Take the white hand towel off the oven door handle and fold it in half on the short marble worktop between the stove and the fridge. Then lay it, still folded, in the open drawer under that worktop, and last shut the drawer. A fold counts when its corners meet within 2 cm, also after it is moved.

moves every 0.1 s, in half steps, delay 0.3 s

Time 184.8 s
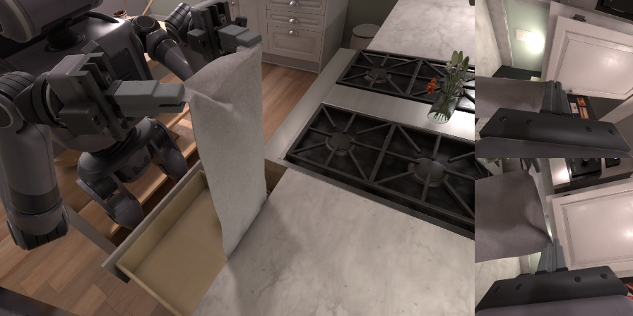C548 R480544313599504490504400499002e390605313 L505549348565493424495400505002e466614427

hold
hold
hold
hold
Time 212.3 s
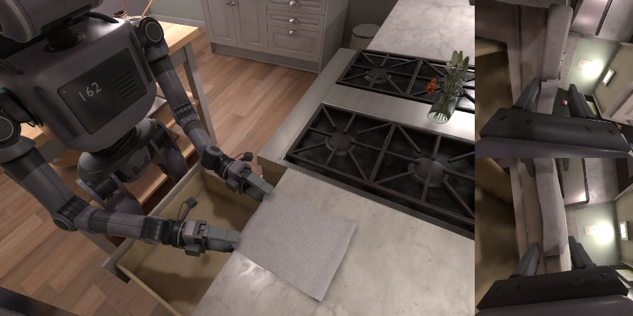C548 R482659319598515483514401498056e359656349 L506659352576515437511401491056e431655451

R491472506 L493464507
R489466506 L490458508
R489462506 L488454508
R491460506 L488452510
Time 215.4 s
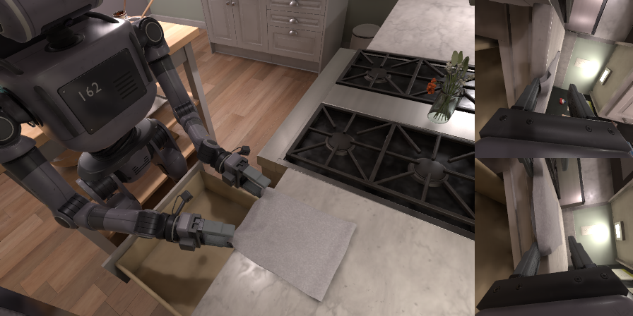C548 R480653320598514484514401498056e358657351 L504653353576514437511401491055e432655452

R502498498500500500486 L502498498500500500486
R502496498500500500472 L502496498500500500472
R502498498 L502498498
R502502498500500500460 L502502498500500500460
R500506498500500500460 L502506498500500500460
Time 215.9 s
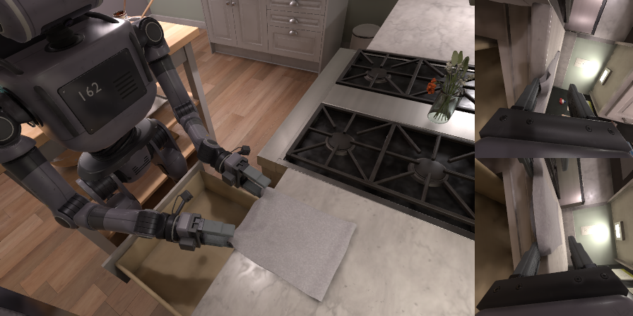C548 R480652320598514484514401498056e359657351 L504653353576514437511401491055e432655452

R500508500500500500474 L500510500500500500469
R500510500 L500512502
R498512500 L498512502
R498512500 L498512500
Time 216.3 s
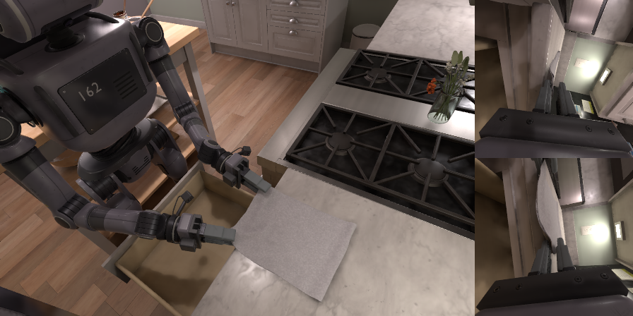C548 R480653320598514484514401498016e359657351 L505654353576514437511401491004e432655452

R498512502 L498510500
R498510502 L500508502
L500506502
hold
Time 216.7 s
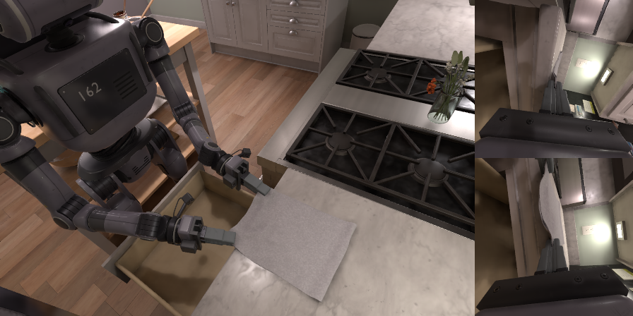C548 R480655320598514484514401498002e358657350 L504656353576514437511401491003e431655452

hold
R500496500500500502500 L500496500
R502492498 L500492498502500502500
R505486497501500506500 L502484498503500505500
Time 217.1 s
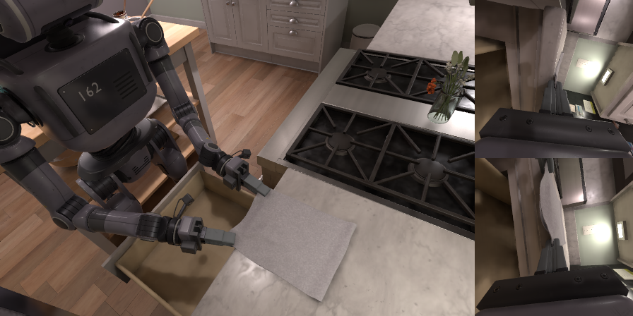C548 R480657320598514484514401498002e357657350 L504657353576514437511401491003e431655452

R505478495502500509500 L505478497505502507500
R507466495502500513500 L507468495508504510500
R512460492503502515500 L512460492510504510500
R514458490503502517500 L512458488510504510500
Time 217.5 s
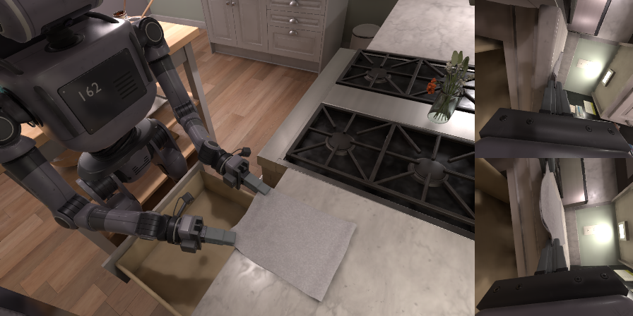C548 R480654319597517484517401497002e359657351 L505655353576517437513401490003e432655452

R514462488501500514500 L512462488508504510500
R509476494 L507478493507504507500
L502492498
hold
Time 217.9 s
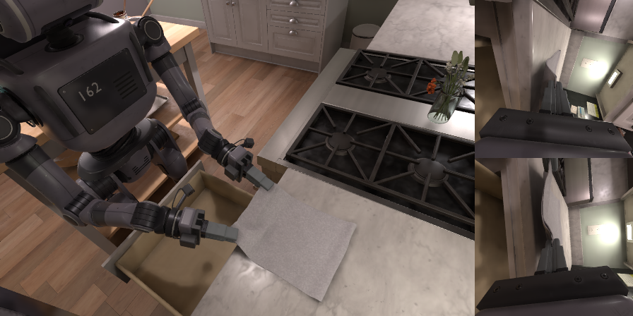C548 R483646318595528483527404495002e366655352 L507647351573527437520404483003e440652451

R500500500
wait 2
L500500500
R498494500502500502500 L498494500
R494480497501498504500e507496497 L494480497502502502500
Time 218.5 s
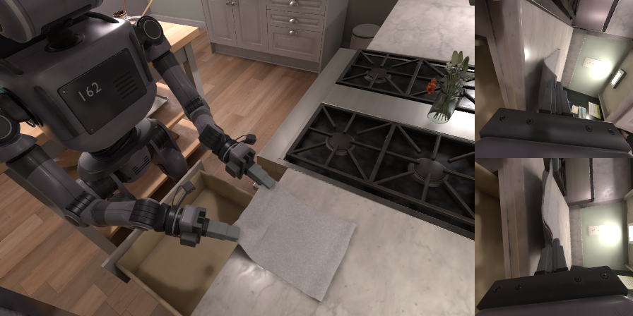C548 R484644317594529484529404495002e369654350 L508645351571530436522404480003e444650450

R489456492501496506500e513490486 L489456492503502505500
R482432486500494508500 L482432488507504507500
R473414481502494511500 L472412485509506508500
R467404480502494513500 L467404482509506508500
R463402481500492512500e529462444 L463402481507504507500
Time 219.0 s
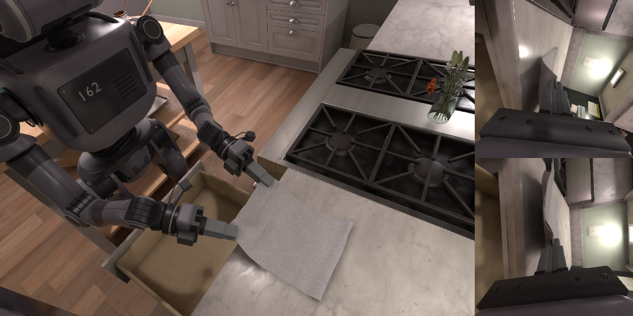C548 R482640317594532485531405495002e370653349 L507640350570531436524405479003e445649448

R459402480500492510500e528458446 L459402482507504507500
R461416480502494509500e524458449 L459414482507504505500
R465442479502496511500e516464456 L465440481507504505500
R475484481500496512500e503480472 L477484481509502508500
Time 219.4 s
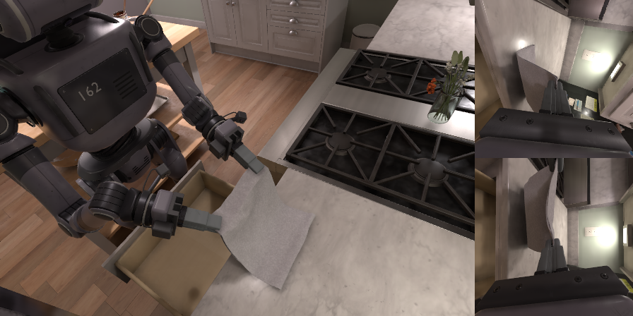C548 R476620312591539490539408496002e375646337 L500620346566539436528408473003e450641438

R489532484500498512500e488500490 L489534484508502510500
R499572486501500514500e477516506 L497572485510500510500
R502596488501500516500e473524513 L503594486510500510500
R503604493501500516500e473526515 L502602490510500510500
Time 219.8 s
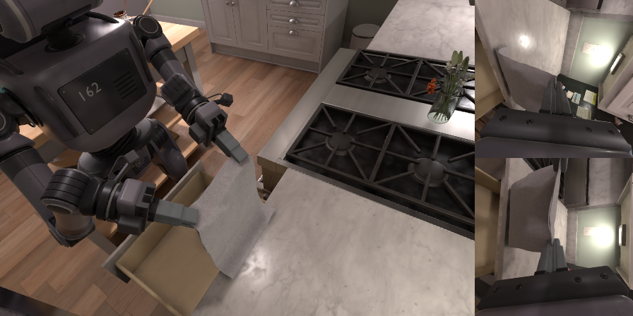C548 R468607308589546494546411497002e378639329 L493608342562546437532411467003e451633428

R503606494501500514500e474526518 L503606494510500510500
R502604498501500514500e476522518 L503602496510500510500
R500602502501500514500e479518516 L500602498512502512500
R493598507501500516500e479518516 L491598504512500512500
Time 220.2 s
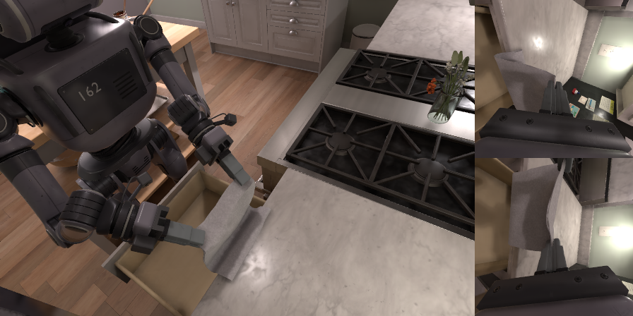C548 R468625306583555495555417496002e373643331 L493626339559555440538416461003e448637430

R479592512501500518500e476518518 L479592512514500513500
R465586522500500520500e470520517 L468586520514500513500
R456580530500500522500e464520518 L458582529515500515500
R449578535502498523500e462520519 L451580536517500515500
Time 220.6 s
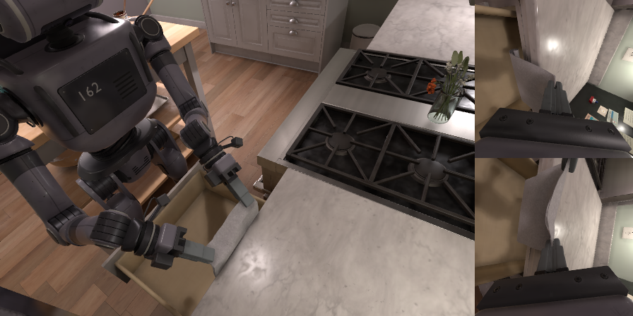C548 R468647306577564495564423496002e368647334 L492648340554564445545423454003e445641433

R444578536502498523500e459518521 L444576536515500515500
R444580538502498523500e458518521 L442578536515500517500e489520528
R442580538502498523500 L442578538515500517500e491518529
R442578540502498523500e449506501 L442580538517500515500
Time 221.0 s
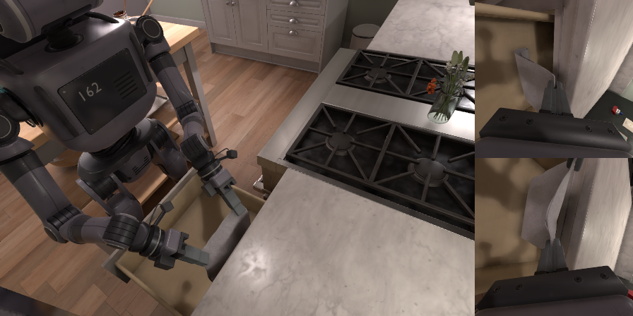C548 R459665312566575496575434495002e361652338 L484666345546575453552434446003e440646437

R442578540500498522500e450502497 L440580538515502515500
R442576538500496520500e458504504 L442576536515502515500
R449568535502496521500e465502500 L449570535515500515500e488512518
R453560532502498521500e473496491 L452560530515500515500e501506514
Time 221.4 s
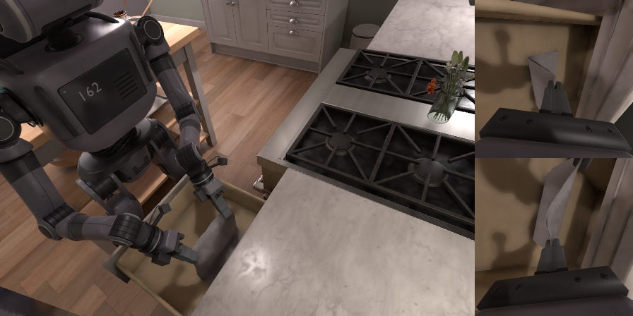C548 R447682320553585497585447496002e351655341 L471683354537585462559447440003e436651443

R458554527501498518500e481496492 L458554527514500513500e498504510
R463548526501498518500e484494489 L463548526512500512500
R465544524501498516500e488494486 L465544522512500512500
R472536519501498514500e494496491 L470536517510500510500e500500502
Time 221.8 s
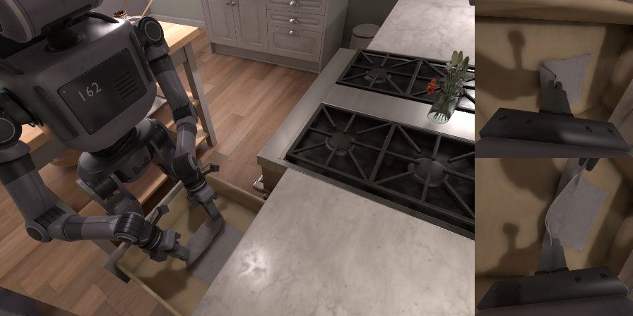C548 R435697328539592499592461498002e343655341 L460698361528592472564460434003e433653447

R479528514502500511500e495498493 L479526512507500507500
R488516508501500506519e497496493 L490516510505500505519
R495506503
L498500500
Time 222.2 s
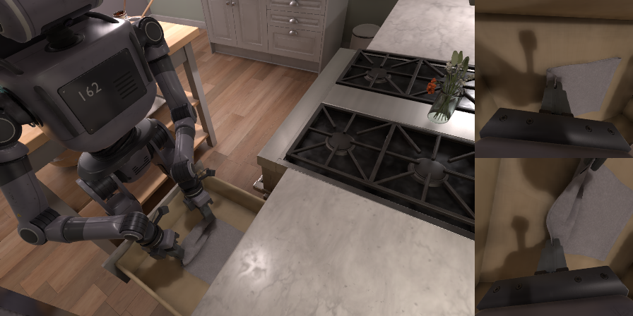C548 R428707333528596500596472499002e341654339 L452707366520596480567471432003e431654448

hold
hold
hold
R500496500 L500496500
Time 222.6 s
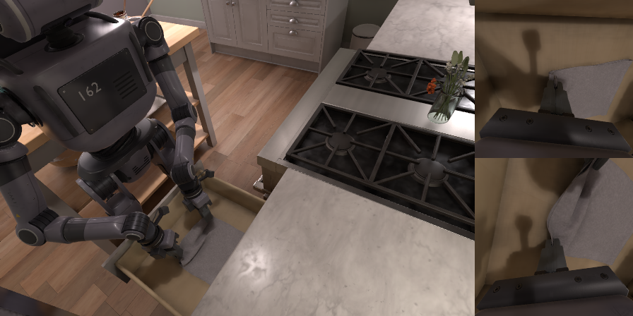C548 R426709334526597500597474499014e340653338 L451709367518597482568475431018e431654448

R498486502 L498486500
R496472501 L498472502
R495456503 L497456504
R494442501 L497444507500504500500
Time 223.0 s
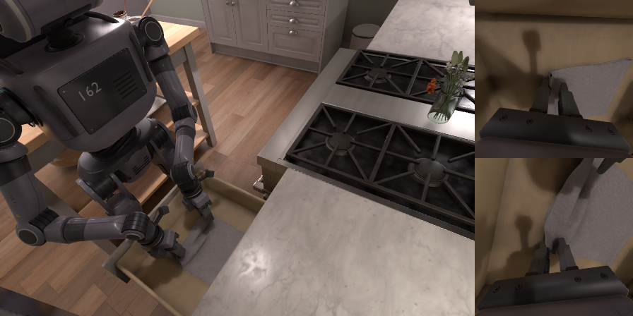C548 R426708334526597500597474499021e340653338 L451708367518597482568475431022e431654448

R492430499499500496500e490494488 L493434513498508498500
R487420495500500492500e480492488 L492426523498514498500
R481412490501502486500e470488484 L487418534496522497500
R480408488499502484500e467486480 L487416538496528497500
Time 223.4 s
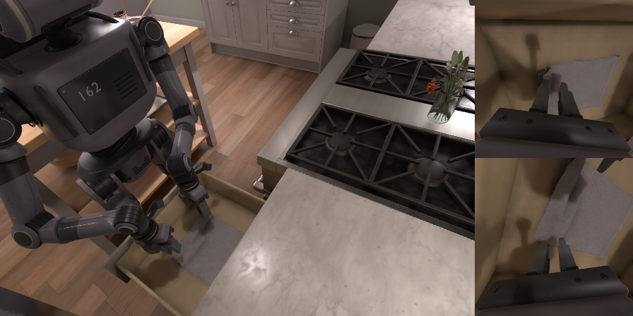C548 R425698334526597500597474499021e339652336 L450698368518597481566474430022e432654449

R480408486499502482500e467484480 L484420540496530497500
R482420488501502484500e473484483 L487428534496526497500
R487442492500502490500e482488488 L491448525498520498500
R493466495499500494500e491494492 L495470515500512498500
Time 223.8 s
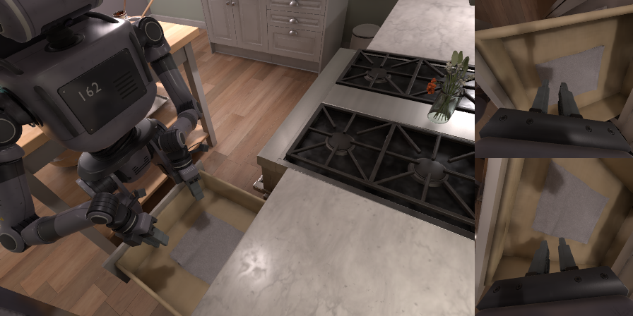C548 R421678332537593499593463498021e334650332 L447681375516596476553471420022e435655454

hold
L500498502
hold
hold
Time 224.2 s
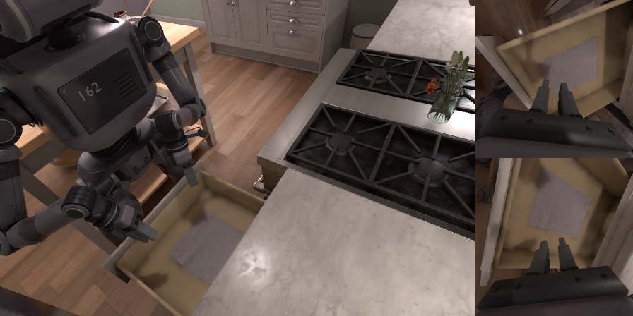C548 R419667330544590498590456497021e329647330 L445671379514595472542469415022e439654457

R500500500 L493502505500506500478
L485502514502512500500
L474504528506522501500
L465504536508530500500
L460506541508534500500
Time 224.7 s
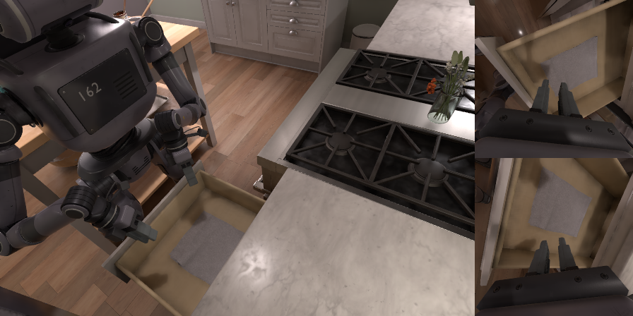C548 R419667330543590499590457497021e329647329 L444671380513595472540470414022e439654457

L459506545508536500500
L457510545508536500500
L455516543506536499500
L457530537504534499500e497504540
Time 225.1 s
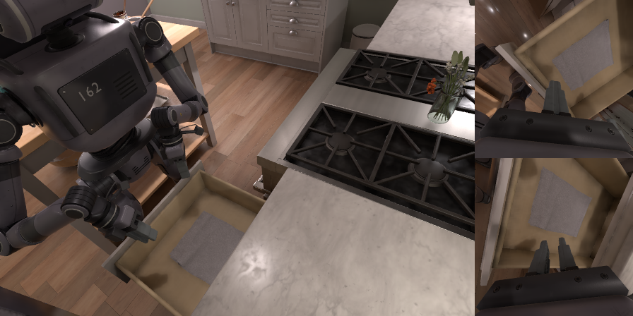C548 R419667330543590499590457497021e329647329 L437672388507597476520475405000e440655462

L460544529502532498500e494504544
L479556514496522497500
L501562496492508499500
L529552473486494499500
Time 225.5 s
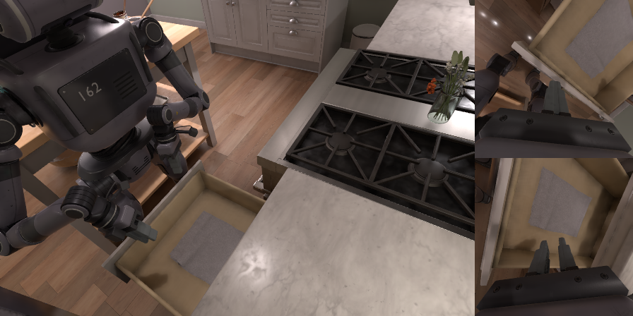C548 R419667330543590499590457497021e329647329 L428677397502598479495479402000e441655469

L553550455484482501500
L570550442483474503500
L573550436485472505500
L573550434486470508500e492508480
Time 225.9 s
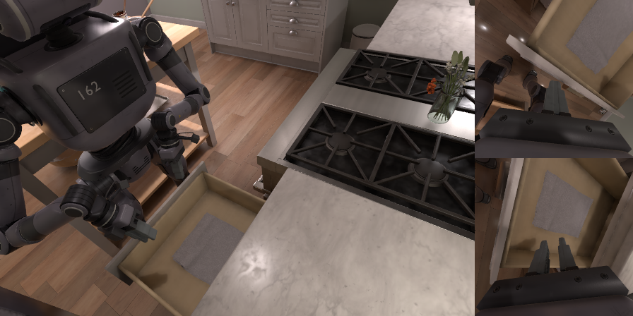C548 R419667331544590498590456498021e329647330 L430683395504595468490469405000e441655477

R503500496 L571550436486470510500e487508473
L569550436486472510500
L583514428479472502500
L582504430478474500500
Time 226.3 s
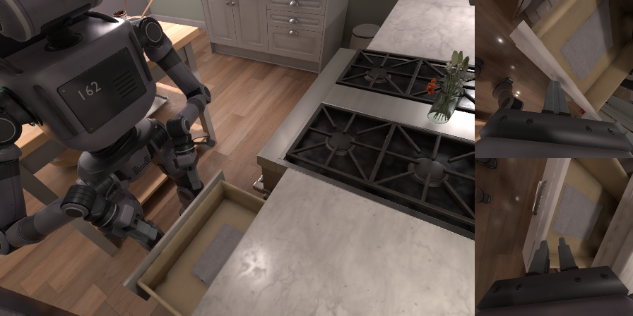C548 R419667331544590498590456498021e329647330 L447685382514588454509452413000e442654477

L580502432480478498500
L580502432480482496500
L578500431481484494500
L576502431481486492500
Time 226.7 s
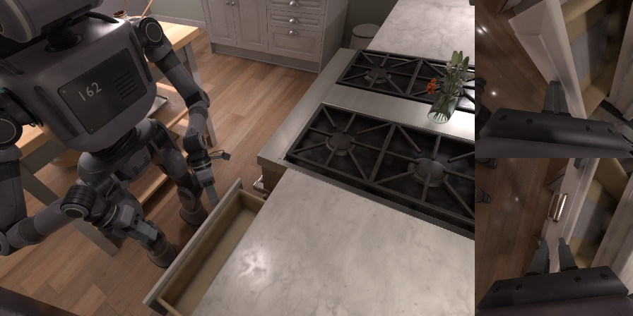C548 R419667331543590498590457497021e330647329 L463691368522581446526441423000e441655470

L576502431483486493500
L573502434483486493500
L569502438485488495500
L554502451489492496500
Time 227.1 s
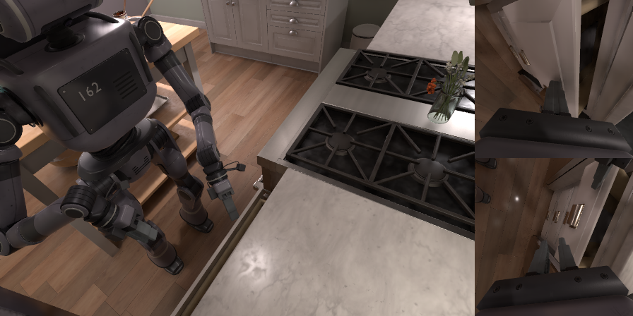C548 R419667331543590498590457497021e329647329 L480692354532571438531430436000e444653459

L541502463493496497500
L531502477
L523502486
L514502490
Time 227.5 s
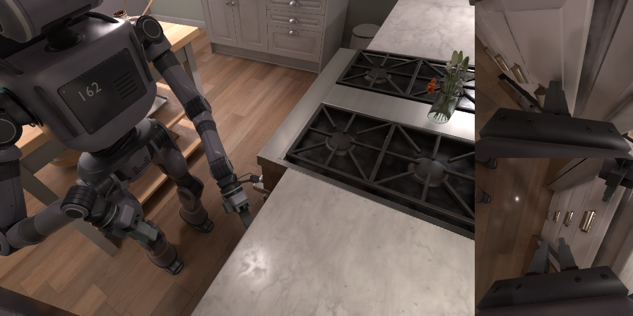C548 R419667330543590498590457497021e329647329 L493692342539564434533423446000e446648446

L516502489
hold
R503502496502500500538 L516502491500498498540
R502502498 L509498498500500498540
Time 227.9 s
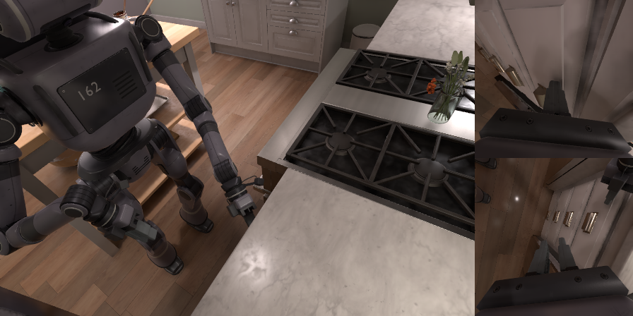C548 R419667331544590498590456498021e329647329 L496692340540563434533423446000e448645442

R502502498500500500500 L498490510502500500540
L483470523504500501540e490518531
L472438531502500500523
L453454554507500503500
L445468563511500506500
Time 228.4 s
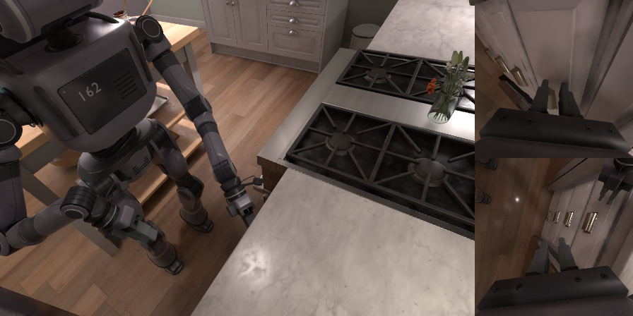C548 R419667330543590499590456497021e329647329 L495695343539567436535425444037e447646444

L446466561511500506500
L449468558511500506500
L459478545
L472486529506500503500
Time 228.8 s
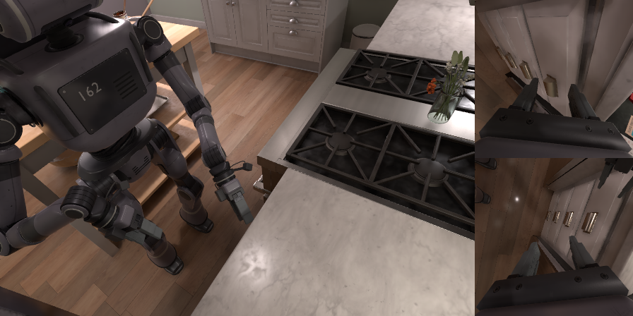C548 R419667331544590499590456497059e329647329 L486684352537569438536428441060e444651454

L485494515
hold
hold
hold
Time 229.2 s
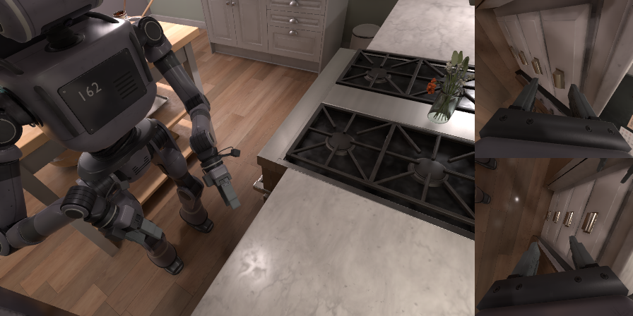C548 R419667331544590499590456497059e329647329 L477679361535574442538432437060e443653460

hold
hold
hold
hold
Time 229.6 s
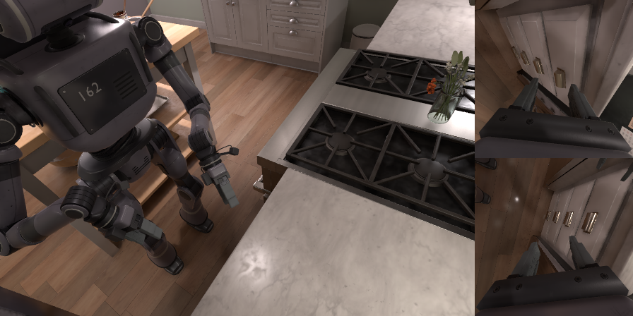C548 R419667331544590499590456497059e329647329 L477678361535574443539433437060e443654461

hold
hold
hold
hold
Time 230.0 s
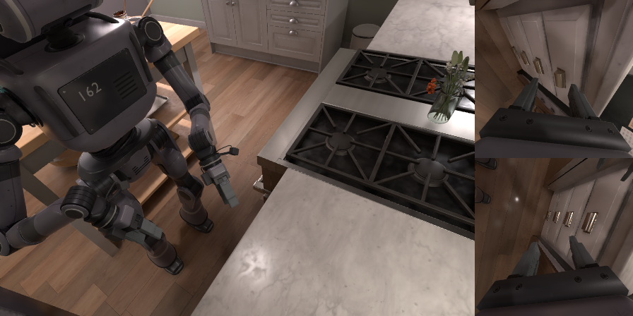C548 R419667331544590499590456497059e329647329 L477678361535574443539433437060e443654461

done
